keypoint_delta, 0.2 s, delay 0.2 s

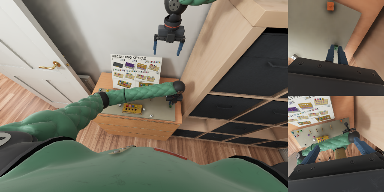R 117 343 494, 0 100 0, 100 0 -10, 110. L 215 746 412, 0 100 0, 100 0 -3, 13. Camera 803, 0 84 54, 100 0 0

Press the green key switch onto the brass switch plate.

R499500500501500500501500500 L498500500
